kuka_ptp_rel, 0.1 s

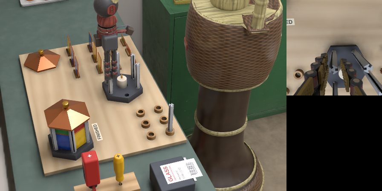R joints -27 22 34 89 0 34 15, 538 263 1045, 0 0 -100, 21 -98 0, 25. Torso joints 414. Base. Camera 564 1667 2111, -8 -76 -65, -99 11 0

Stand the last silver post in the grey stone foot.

PTP_REL {A1 -0.03, A2 -0.19, A3 -0.07, A4 0.10, A5 0.00, A6 0.16, A7 0.03}
